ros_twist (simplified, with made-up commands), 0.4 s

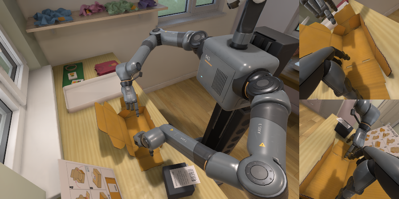R 497 -123 146, 0 1 -100, 4 100 1, 71, tips 17 -13 122, 29 105 124, 6 44 75, -13 40 66. L 488 76 53, -2 5 -100, -36 93 6, 69, tips 17 11 122, 29 -104 124, 6 -44 75, -13 -40 67. Base. Camera 565 489 783, -19 -70 -69, -96 28 -2

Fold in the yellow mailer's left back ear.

right_twist: {linear: {x: -0.003, y: 0.044, z: -0.172}, angular: {x: -0.02, y: 0.01, z: 0.00}}
right_gripper: {position: 0.071}
right_thumb: {thumb_x: 0.000, thumb_y: 0.000, thumb_z: 0.000}
right_index: {index_x: 0.000, index_y: 0.000, index_z: 0.000}
right_middle: {middle_x: 0.000, middle_y: 0.000, middle_z: 0.000}
right_ring: {ring_x: 0.000, ring_y: 0.000, ring_z: 0.000}
left_twist: {linear: {x: 0.064, y: 0.191, z: 0.026}, angular: {x: 0.21, y: 0.10, z: 0.37}}
left_gripper: {position: 0.070}
left_thumb: {thumb_x: 0.000, thumb_y: 0.002, thumb_z: -0.001}
left_index: {index_x: 0.000, index_y: -0.002, index_z: -0.001}
left_middle: {middle_x: 0.000, middle_y: 0.000, middle_z: 0.000}
left_ring: {ring_x: 0.000, ring_y: 0.000, ring_z: 0.000}
cmd_vel: {linear: {x: 0.000, y: 0.000}, angular: {z: 0.002}}
